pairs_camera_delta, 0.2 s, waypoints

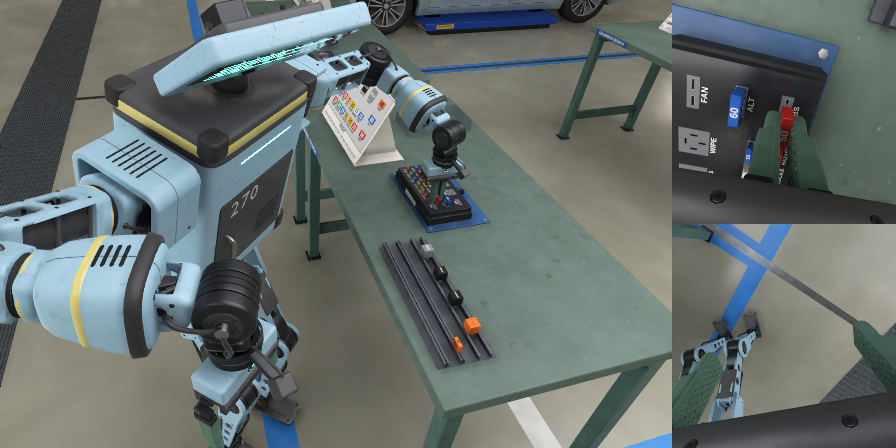R -126 245 670, -4 77 64, -47 55 -69, 110. L 303 -84 1480, -4 77 64, -96 15 -24, 8. Base. Camera 952, 4 -77 -64

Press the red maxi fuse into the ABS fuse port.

R: position x=+0 y=+0 z=+0 | L: position x=+0 y=+3 z=+1 grip=-8 | base forward=+0 left=+0 turn_left=+0.0
